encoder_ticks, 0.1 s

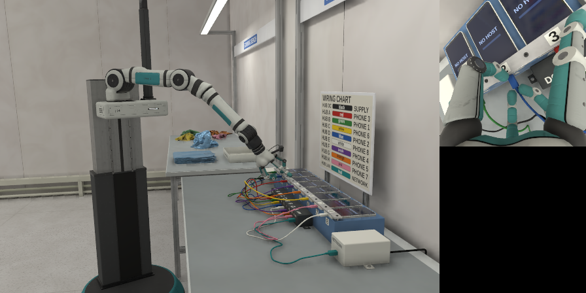R joints -40 85 50 49 21 109, 632 568 941, 22 53 -82, -31 -76 -57, 24, tips 0 -25 133, 109 -35 132, 12 14 129, -11 13 128, -113 -36 129. Torso joints 942. Base. Camera 1994 -513 1366, -86 49 -16, 49 87 -3
1594,3011,2611,2609,2284,3293,24,0,-25,133,109,-35,132,12,14,129,-11,13,128,-113,-36,129,942,0,0,2048

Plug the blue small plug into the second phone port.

1594,2998,2625,2611,2284,3290,32,0,-25,133,113,-36,129,14,19,131,-15,20,132,-113,-37,129,942,0,0,2048
